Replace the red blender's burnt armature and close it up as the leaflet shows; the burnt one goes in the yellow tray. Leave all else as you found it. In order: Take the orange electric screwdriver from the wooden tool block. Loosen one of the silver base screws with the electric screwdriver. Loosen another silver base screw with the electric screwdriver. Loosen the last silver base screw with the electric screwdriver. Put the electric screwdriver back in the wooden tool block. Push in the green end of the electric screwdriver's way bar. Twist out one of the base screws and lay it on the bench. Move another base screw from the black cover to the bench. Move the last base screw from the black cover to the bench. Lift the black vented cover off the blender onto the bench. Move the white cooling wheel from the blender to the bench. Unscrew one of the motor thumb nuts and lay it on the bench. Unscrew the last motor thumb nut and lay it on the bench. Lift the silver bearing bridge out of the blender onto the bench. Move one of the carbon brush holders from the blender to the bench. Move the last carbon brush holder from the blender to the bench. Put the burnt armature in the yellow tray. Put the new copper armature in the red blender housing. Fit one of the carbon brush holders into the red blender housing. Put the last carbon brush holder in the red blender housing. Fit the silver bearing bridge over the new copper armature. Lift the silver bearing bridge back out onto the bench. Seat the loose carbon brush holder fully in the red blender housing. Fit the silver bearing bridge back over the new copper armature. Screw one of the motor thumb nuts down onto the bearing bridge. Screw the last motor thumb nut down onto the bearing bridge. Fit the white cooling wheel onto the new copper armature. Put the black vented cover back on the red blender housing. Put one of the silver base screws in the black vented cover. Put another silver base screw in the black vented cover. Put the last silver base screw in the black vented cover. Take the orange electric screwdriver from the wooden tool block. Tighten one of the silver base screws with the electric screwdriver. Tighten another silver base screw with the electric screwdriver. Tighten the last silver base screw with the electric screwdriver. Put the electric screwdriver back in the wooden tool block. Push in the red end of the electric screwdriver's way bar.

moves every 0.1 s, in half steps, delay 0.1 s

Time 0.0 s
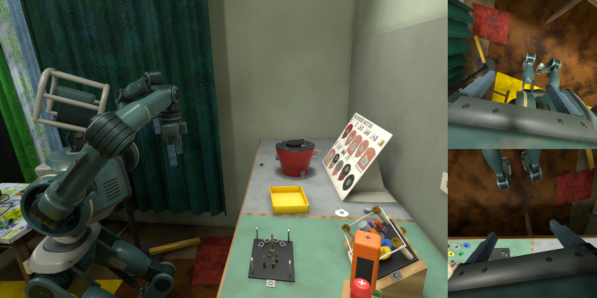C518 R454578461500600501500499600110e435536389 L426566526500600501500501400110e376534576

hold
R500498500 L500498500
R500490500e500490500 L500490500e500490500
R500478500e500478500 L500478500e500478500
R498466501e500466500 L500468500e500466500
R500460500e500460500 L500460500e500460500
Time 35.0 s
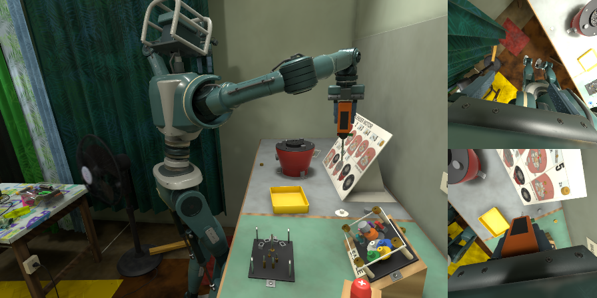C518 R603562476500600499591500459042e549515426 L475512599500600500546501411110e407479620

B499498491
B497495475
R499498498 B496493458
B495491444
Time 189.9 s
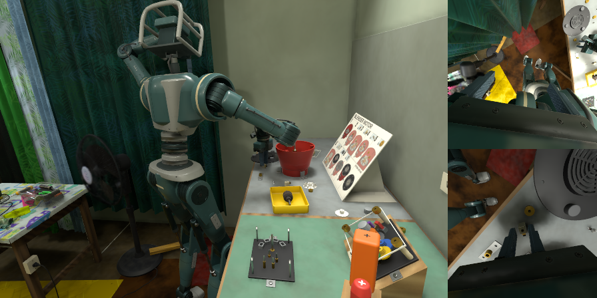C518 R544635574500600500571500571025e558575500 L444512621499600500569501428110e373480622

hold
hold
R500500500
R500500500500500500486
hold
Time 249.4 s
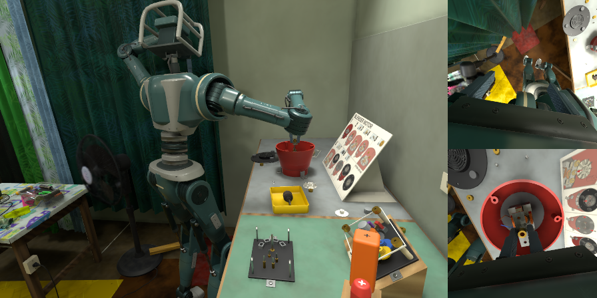C518 R579600552500600500598500479022e563558480 L444512621499600500569501428110e372479622

R500512500
R500512500
R500512500
R500512500
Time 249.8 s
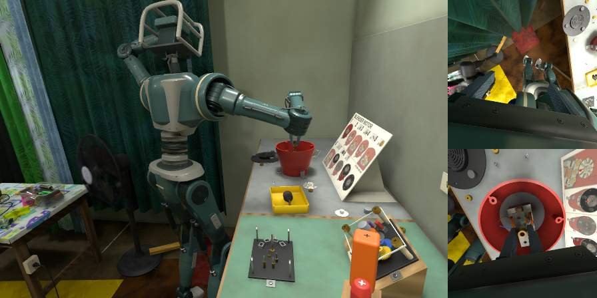C518 R579603552500600500598500479022e562559480 L444512621499600500569501428110e372479622

R500512500
R500510500
R500510500
R500510500
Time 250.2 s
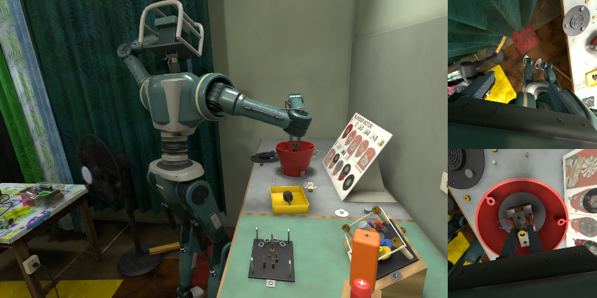C518 R579605552500600500598500479022e562559480 L444512621499600500569501428110e372479622

R500512500
R498512501
R498512501
R500510500
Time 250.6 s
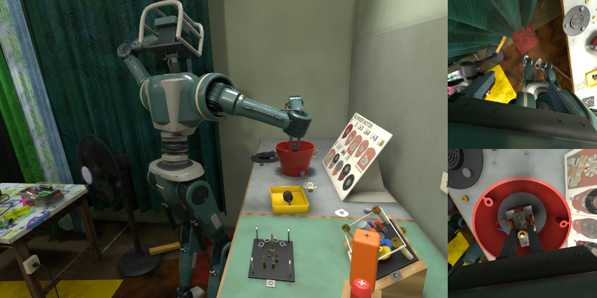C518 R579607552500600500598500479022e562560480 L444512621499600500569501428110e372479622

R499512498
R500512500
R500512500
R500500500
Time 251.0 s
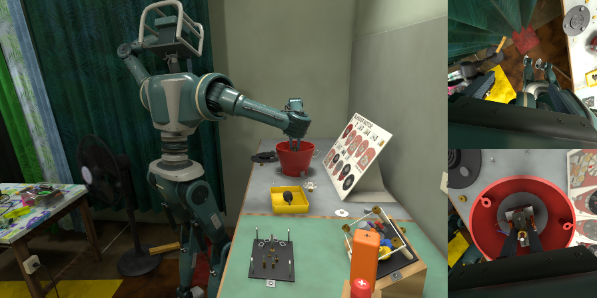C518 R579610552500600500598500479022e562561479 L444512621499600500569501428110e372479622

hold
hold
hold
hold
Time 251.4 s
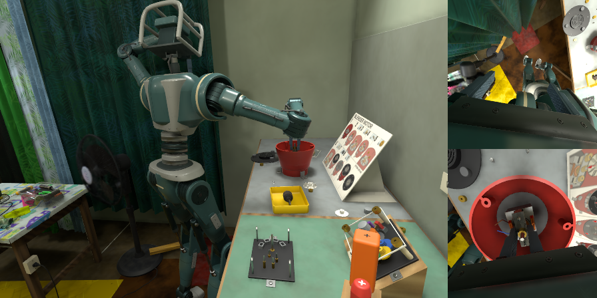C518 R579610552500600500598500479022e562561479 L444512621499600500569501428110e372479622

hold
R500500500500500500510
hold
hold
hold
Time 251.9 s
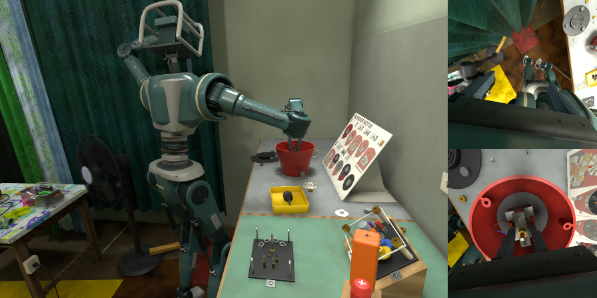C518 R579610552500600500598500479032e562561479 L444512621499600500569501428110e372479622

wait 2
R500474500
R502450506
R502446532
R504464564
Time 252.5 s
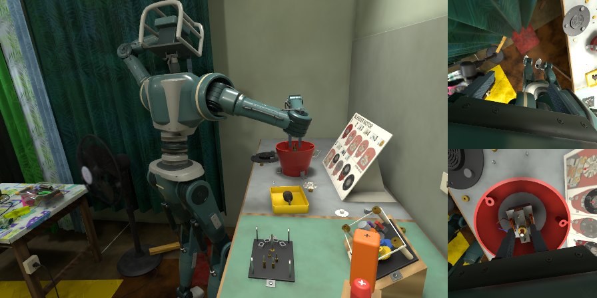C518 R579605552500600500598500479032e562559480 L444512621499600500569501428110e373479622

R504486589
R506504599500500500494
R504514600
R504522600
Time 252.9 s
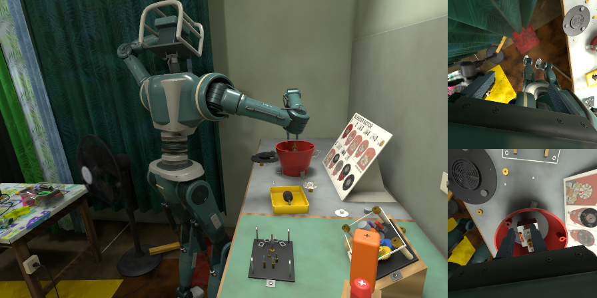C518 R580601569500600500598500479027e565561497 L444512621499600500569501428110e373479622

R505534598
R505546590
R504562579
R503576565
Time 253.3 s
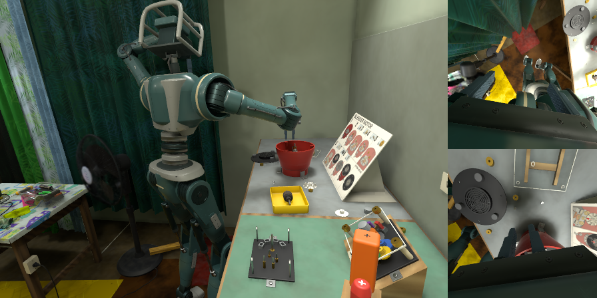C518 R581607589499600499598500479026e562562517 L444512621499600500569501428110e373479622

R503590548
R502594532
R501582516
R500566507
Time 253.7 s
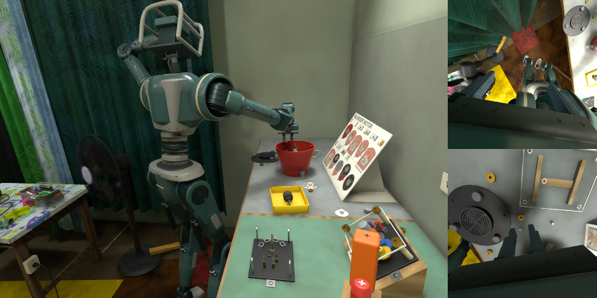C518 R582624600500600499598500479026e556566530 L444512621499600500569501428110e372479622

R501538502
hold
hold
hold
